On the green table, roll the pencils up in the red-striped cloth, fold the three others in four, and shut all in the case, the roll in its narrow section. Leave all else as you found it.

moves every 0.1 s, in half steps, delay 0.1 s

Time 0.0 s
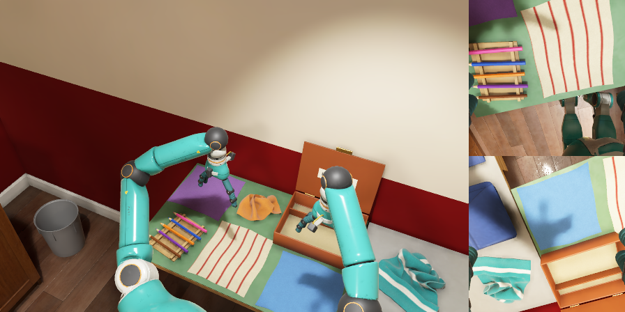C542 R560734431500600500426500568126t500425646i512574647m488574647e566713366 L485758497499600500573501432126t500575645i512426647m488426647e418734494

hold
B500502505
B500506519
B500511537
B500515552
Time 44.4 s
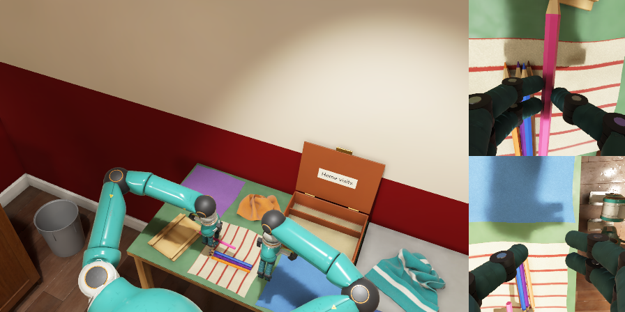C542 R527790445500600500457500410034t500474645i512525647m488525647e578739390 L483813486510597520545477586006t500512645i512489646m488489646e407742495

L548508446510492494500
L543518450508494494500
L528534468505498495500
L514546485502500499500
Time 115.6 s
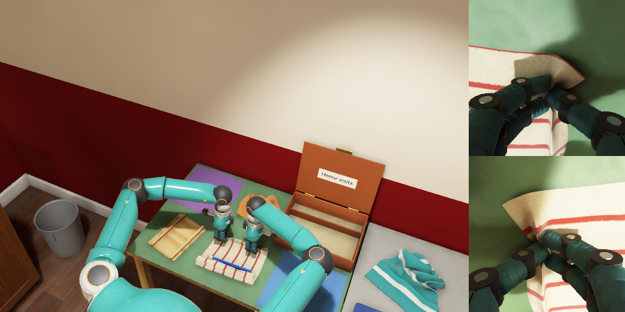C542 R517825490500600499457499410000t500493646i512504647m488504647e559759429 L488827502500600499543501590000t500509646i512496647m488496647e414758498

Rt500520490i500484492m500484492 L500510502t500482491i500512493m500513493
Rt500519490 Lt500481490i500514493m500515492
L498510500
Lm500515493
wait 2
R500496498 L497500497
R501486494500500500500 L495490495
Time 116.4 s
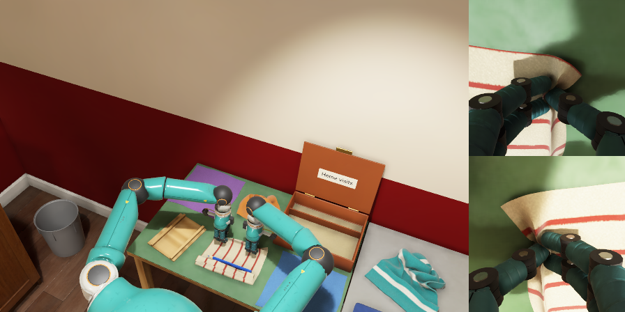C542 R517825490500600499457499410000t500493646i512503647m488503647e559759429 L488827502500600498543502590000t500508646i512496647m488497647e414758498

R500474492502500499500 L494474492502500500500
R498466489 L493462488
R495462485 L491460486502500499500
R494460482 L490462483
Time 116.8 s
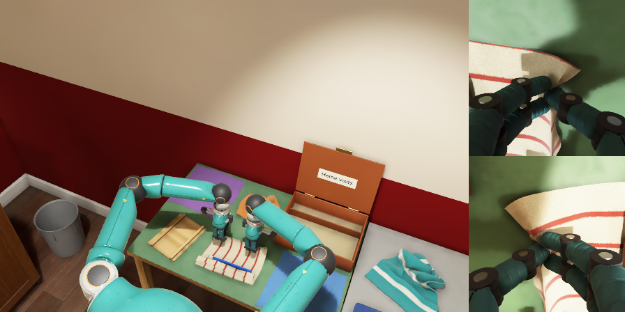C542 R516818488500600500457500409000t500493646i512503647m488503647e561755427 L487821499500600500543500590000t500508646i512496647m488497647e412754498

R492462480 L488462481
R491464477 L487464478
R490466473 L485466476
R488468471 L484468472
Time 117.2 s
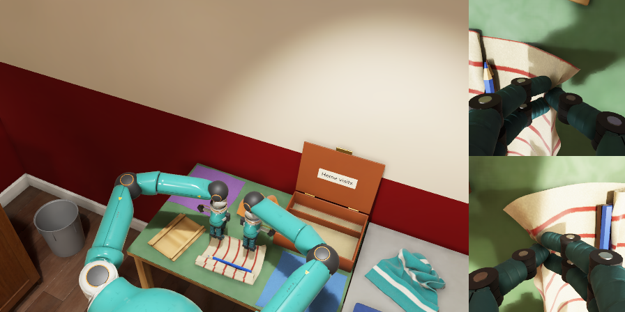C542 R514811483500600500458500409000t500493646i512503647m488503647e562751425 L484813494500600500543500590000t500508646i512496647m488497647e409750497

R487472468e506476485 L483472469
R485474466 L483476467
R484478463 L482480465
R484482461 L480482464
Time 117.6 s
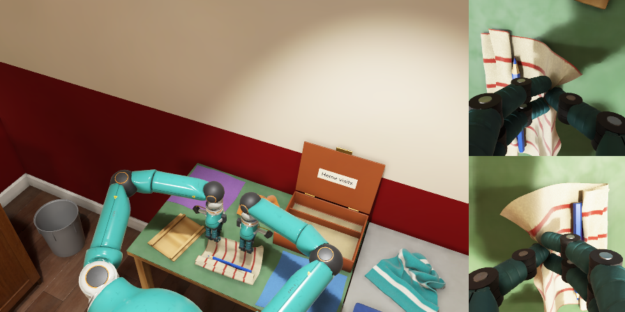C542 R511805476500600500458500409000t500493646i512503647m488503647e563747422 L481807487500600500543500590000t500508646i512496647m488497647e406746496

R484488461 L480486462
R483490461 L481492460e489484495
R483494459 L479496460
R483500459 L479500460
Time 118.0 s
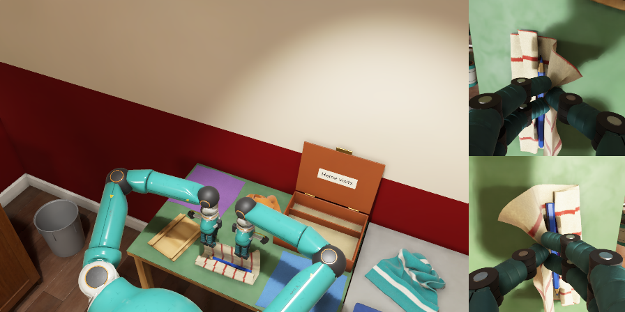C542 R507803467500600500458500409000t500493646i512503647m488503647e564745419 L477805479500600500543500590000t500508646i512496647m488497647e403743496

R483504459e505490489 L481504460
R483508459 L480510462
R483514461 L480514462
R484518463 L482520465
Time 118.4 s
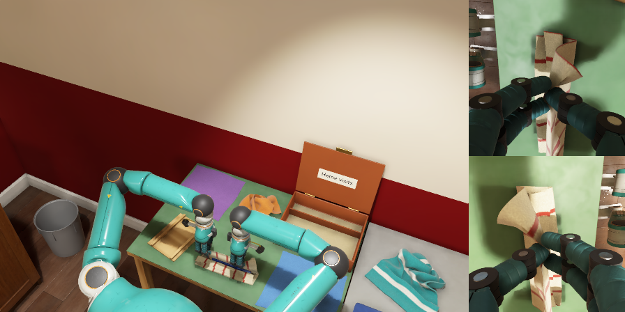C542 R503805459500600500458501409000t500493646i512503647m488503647e565744418 L473807470500600500543500590000t500508646i512496647m488496647e402743495

R485524466 L483526467
R487530468 L485530470
R488534471 L486534474
R489536475 L487538476
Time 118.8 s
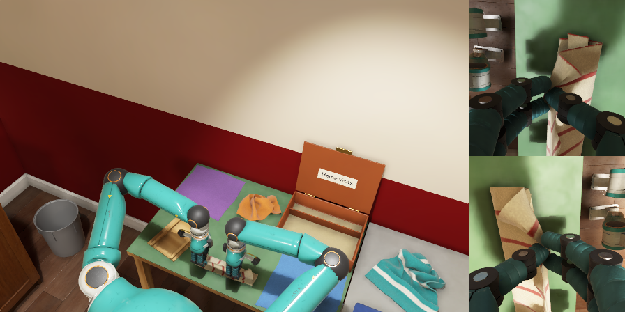C542 R500811452500600500457501410000t500493646i512503647m488503647e566747418 L470813464500600500543500590000t500508646i512496647m488496647e402745496

R491538479 L490540481e510512502
R493542484 L491542486
R496540489 L494540490
R497536493e501516506 L497536495
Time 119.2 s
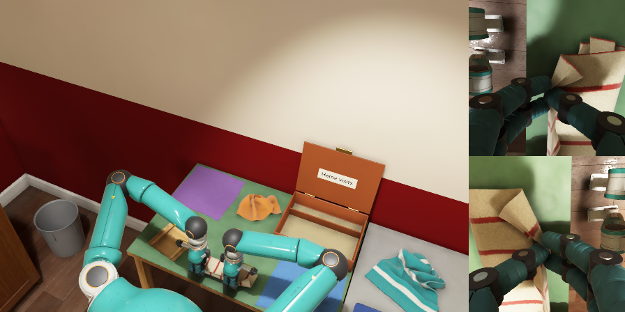C542 R498819449501600500457500410000t500493646i512503647m488503647e566751420 L468822460500600500543500590000t500508646i512496647m488496647e404748497

R499528496e499506504 L499528498
R500520498e504508501 L498520500
R500510498e500506502 L498510500
L498504500
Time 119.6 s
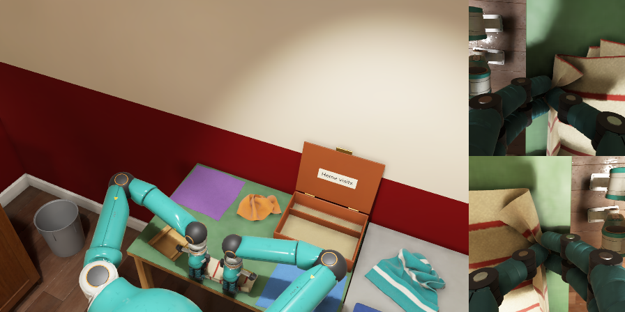C542 R498824448500600500457500410000t500493646i512503647m488503647e566752421 L468826460500600500543500590000t500508646i512496647m488496647e405751498

hold
hold
hold
hold
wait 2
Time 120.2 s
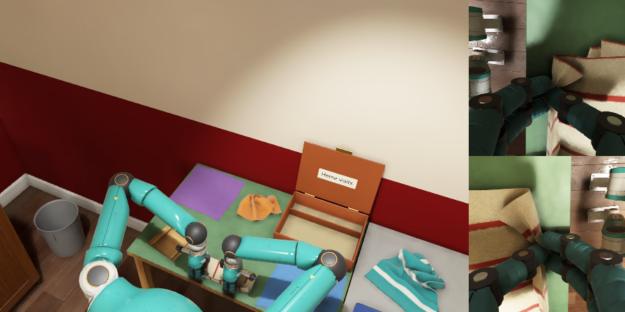C542 R498824448500600500457500410000t500493646i512503647m488503647e566752421 L468826460500600500543500590000t500508646i512496647m488496647e405751498

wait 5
R500500498i500486493m500485493 L499500498t500482491m500514493
Rt500512493i500492495m500491495 Lt500488494i500508496m500508495
R499500496t500500497i500504498m500503498 L497500495t500500498i500497499m500497498
R499500494t500491499i500512499m500511499 L497500495t500508500i500489500m500489500
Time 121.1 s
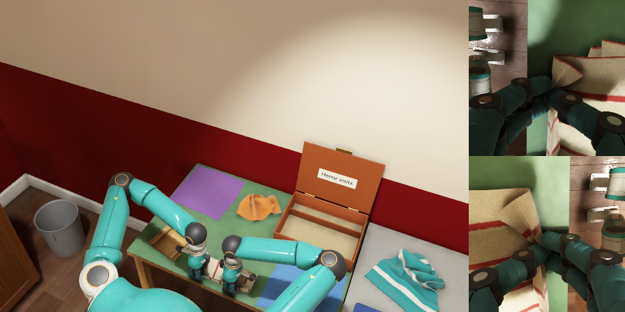C542 R498824448500600500457500410000t500493646i512503647m488504647e566752421 L468826460500600500543500590000t500508646i512495647m488496647e405751498

R499500494t500490500i500513500m500513500 L497500495t500510500i500488500m500488500
R497498495t500490502i500512501 L497500493t500510501m500489501
R496496493t500496501i500505501m500505501 L497498493t500504500i500495500m500495500
R496496493 L496496491t500501500i500499500
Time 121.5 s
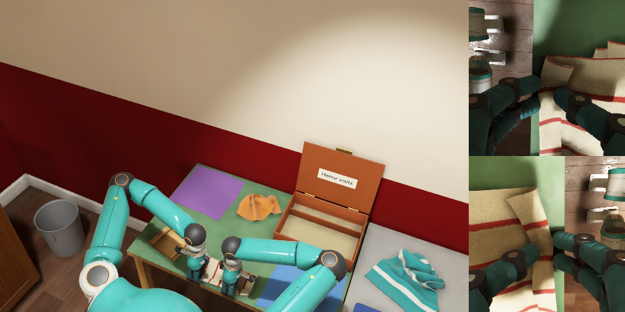C542 R497824447501600500457500410016t500483645i512516646m488516646e566752421 L467826458500600500543500590015t500517645i512484646m488484647e405751498

R496494493 L496494491
R496492493 L496492493
R497488493 L497486493
R499484496 L499482496
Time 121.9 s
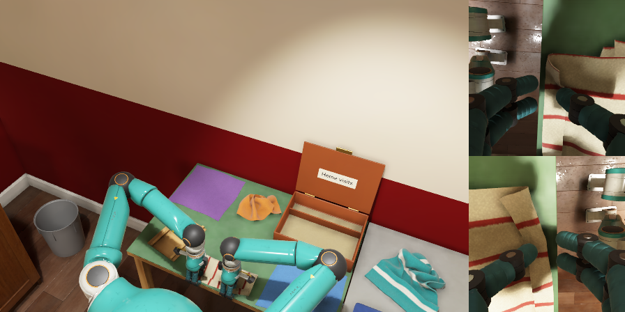C542 R496822445501600500457500410017t500483646i512516647m488516647e566751420 L466824457500600500543500590016t500517645i512484646m488484646e405749497

R500480498 L500480500
R501478502 L501480502
R503480507 L503482507
R504486511 L504484509
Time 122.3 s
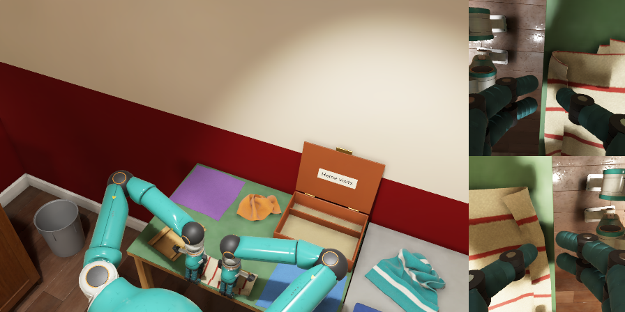C542 R496818445500600500457500410016t500483646i512516647m488516647e566749419 L466820457500600500543500590016t500517645i512484646m488484646e404747497

R504492509 L504490509
R503496507 L503496507
hold
hold
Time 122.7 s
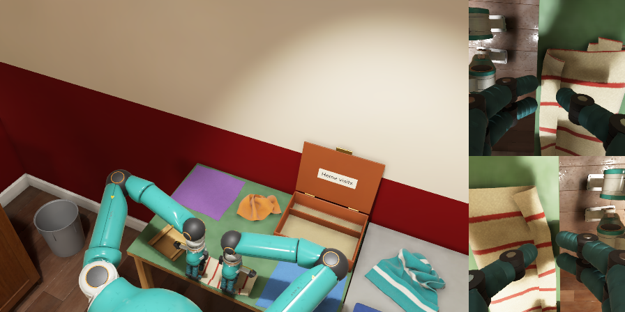C542 R497816447500600500457500410016t500483646i512516647m488516647e566748419 L467818458500600500543500590016t500517645i512484646m488484646e403747497

R500500500
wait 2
R503502507500498500500t500504500i500496500m500495500 L503502505t500496500i500504500m500504500
R503502513500494502500t500505500i500495500 L508502510498500501500t500495500m500505500
R506504518498492501500t500505500i500495500m500494500 L510504517i500505500
R507506522498490501500t500502499i500498499m500498499 L510506519498500501500t500499500i500501500m500501500
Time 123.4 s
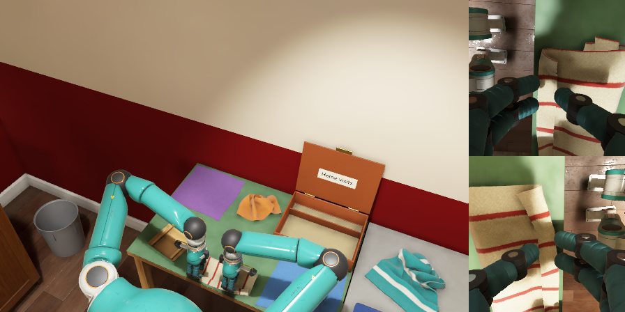C542 R498816448500600500460500408009t500486646i512513647m488513647e566749419 L468819460499600499543501590009t500514645i512487646m488487647e404748497

R505510522498490501500t500507497i500495498m500494498 L510510517498500501500t500495498i500504499m500503499e504504501
R504514519498490501500t500503499i500498499m500498499 L509514514498500501500t500498500i500502500m500502500e504502501
R504520511t500507497i500495498m500494498 L506518510t500495498i500504498m500504498
R501526502t500509496i500492497m500492497 L503522503t500491496i500508497m500508497
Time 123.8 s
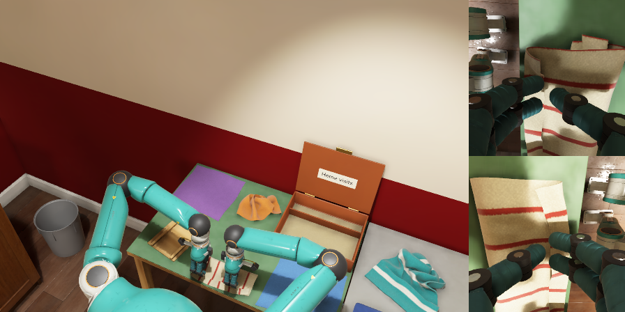C542 R499819453499600498467497406000t500491644i512509645m488508646e566752421 L470821463498600497543503590003t500510645i512490646m488490646e404749497

R500526500500500500500t500510496i500492497m500492497 L502522500t500499500i500501500m500501500
R500520500t500495503i500503502m500504502e500502502 L500520500t500497499i500503499m500503499
R500516500e500504502 L498516500t500506503i500496502m500496502
R498510500e497504503 L500510500m500497502
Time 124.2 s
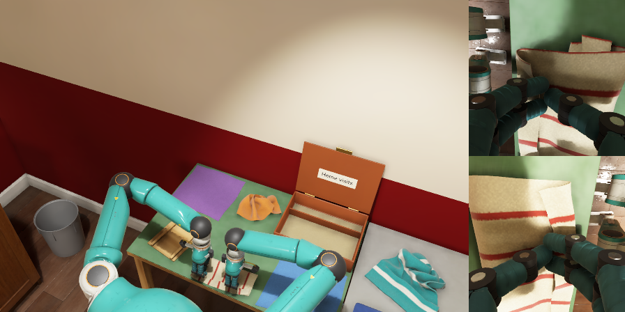C542 R499824453499600497467497406000t500494643i512506645m488506645e566754421 L470826464498600497543503590000t500506643i512494645m488493645e405752498

R498506500 L500506500t500504502
L500502500
hold
hold
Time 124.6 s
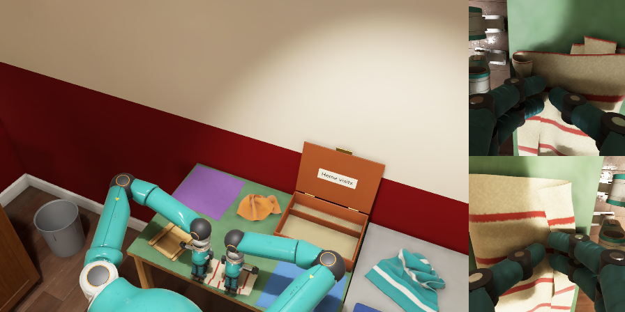C542 R499825453499600497467497406002t500490645i512509646m488509646e565754422 L470827463498600497543503590003t500511645i512491646m488490647e405752498

L500502500
R500502500 L500504500
R500504500 L500508500
L500508500
L500510500
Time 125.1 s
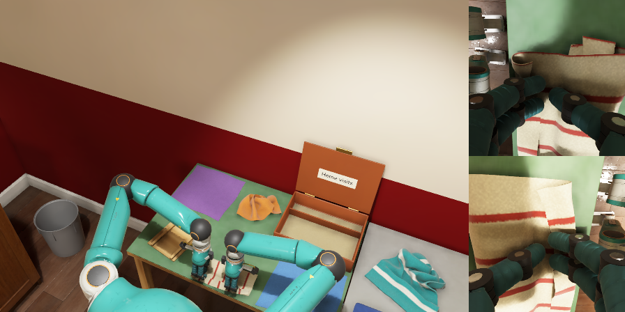C542 R499825453499600498467497406002t500490645i512509646m488509646e565754422 L470827464499600497543503590002t500510645i512491646m488491647e405753498

R500502500
Lt500501501
R502502500
hold
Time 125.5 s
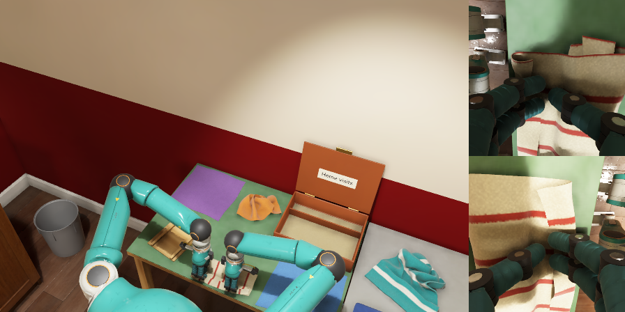C542 R499826453499600498467497406002t500490645i512509646m488509646e566755422 L470827464499600497543503590002t500510645i512491646m488491646e405753498

hold
hold
Lt500502501
Rt500499501 Lm500499501
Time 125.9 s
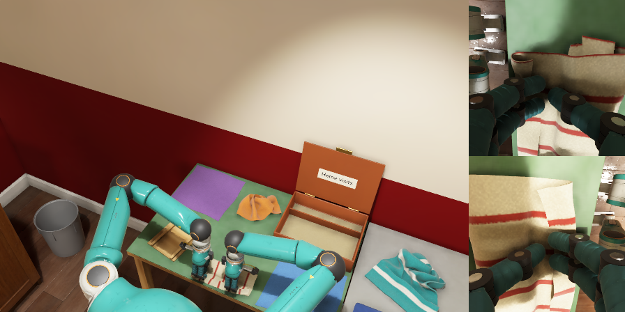C542 R499826453499600498467497406002t500490645i512509646m488509646e566755422 L470827464499600498543503590001t500510645i512491646m488491646e405753498

Rt500497501i500502500m500502500 Lt500504502i500498501m500497501
R500502500t500487500i500511500m500511500 L498508500t500514501i500489500m500487500
R500504500t500481500i500514500m500514500 Lt500521501i500486500m500480500
Rt500480499 Lt500522501i500484500m500479500
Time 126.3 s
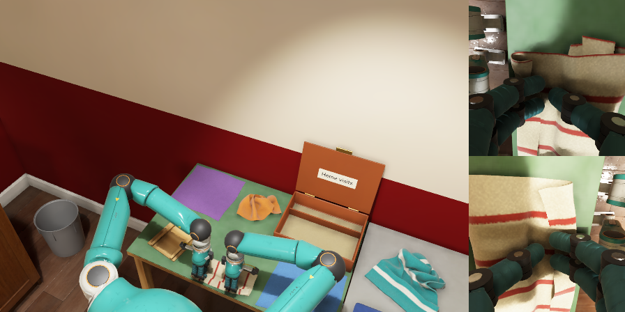C542 R499826453499600498467497406012t500485645i512514646m488514646e566755422 L470827463499600497543503590009t500513645i512487646m488487646e405753498

Rt500484500m500508500 Lt500520501i500487500m500483500
Rt500489500i500507501m500506500 Lt500516501i500491500
Rt500492500i500504501m500502500 Lt500504501i500499500m500498500
R500504502t500504500i500496499m500495499 Lt500491499i500508499m500508499
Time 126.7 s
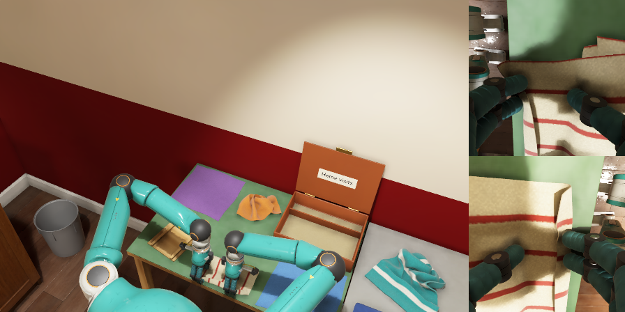C542 R499826453499600498467497406038t500469644i512524646m488524646e566755422 L470827463499600498543503590042t500530644i512473646m488468646e405753498

Rt500514498i500489498m500489498 L500508502t500483497i500513498m500515498
Rt500520496i500486496m500486496 Lt500479495i500515497m500517497
R500504498 Lt500486496
Rt500509498i500493498m500493498 L500506498t500493499m500507499
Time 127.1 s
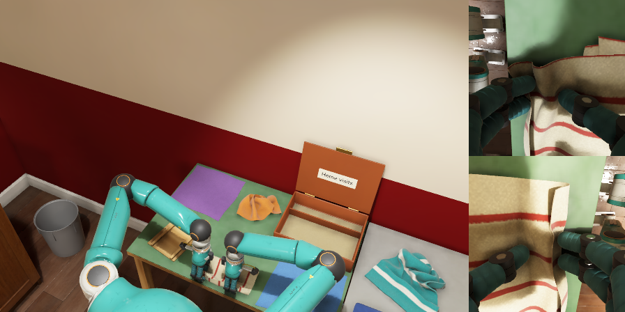C542 R499826453499600498467497406014t500482642i512513644m488513644e566755422 L470828463499600498543503590011t500513641i512486644m488482644e405753498

R499502498t500501501i500498501m500498501 L499504498t500500502i500502501m500502501
R499502496t500497503i500501502m500501502 L499504496t500503503i500499502m500499502
R497502495t500495503i500502502m500502502 L497506495t500505503i500497502m500497502
R497504495t500495503i500502502m500502502 L497508493i500497502m500497502
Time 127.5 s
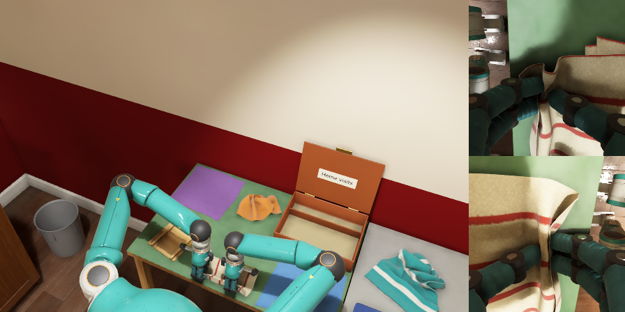C542 R498826452499600498467497406008t500486642i512511644m488510644e566755422 L470828463499600498543503590004t500510642i512490644m488486644e406753498

R497504495 L496508493t500505503i500497502m500497502
R497504493t500496502m500501501 L496508493i500497502m500496502
R497506493 L496510493i500497502
R497506493 L496510493t500503502
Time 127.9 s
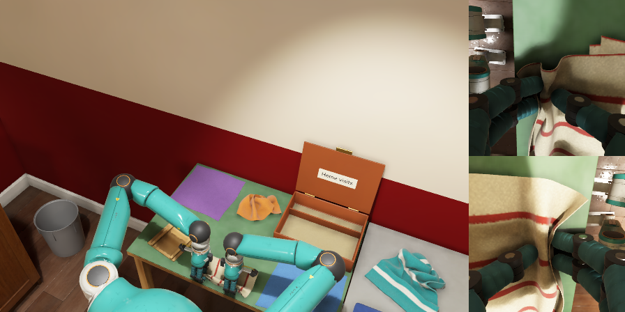C542 R498826451499600498467498406013t500482644i512512646m488512646e566755422 L469828462499600498543502590009t500513643i512488645m488485645e406753498

R497504493i500501501 L496508493
R497504493t500498501 L496508493
R497504495 L496508493t500502501i500498501
Rm500501501
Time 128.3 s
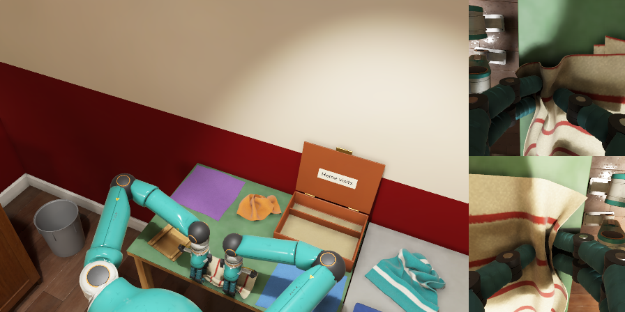C542 R498826450499600498467498406015t500480644i512513646m488512646e565755422 L469828461499600498543502590012t500515644i512487646m488483646e406753498

hold
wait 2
R500498498t500499501i500501500m500501500 L497502497t500502501i500498501m500499500
R500490498t500495501i500507500m500507500 L497494497t500507501i500492501m500494500
R500480500t500489501i500516501m500516501 L500484500t500515501i500484501m500488501
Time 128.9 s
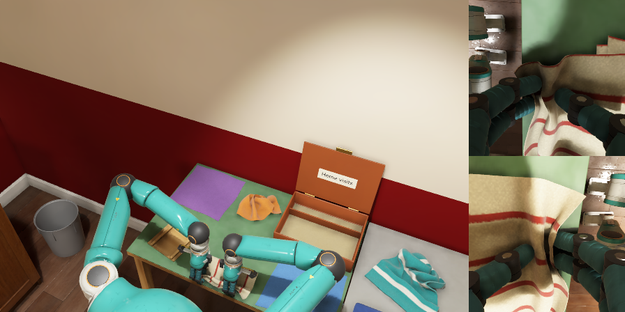C542 R498825450499600498467498406017t500479645i512513647m488514647e566754422 L469827460499600498543503590015t500517645i512486646m488482646e405752498

R500474502t500487500i500519500m500519500 L501474502t500517500i500481500m500485500
R503472507500506500500i500515500m500515500 L501470504t500513500
R504472509502510499500t500494500 L504470507502500499500
R504474509504512499500 L504474509m500497500
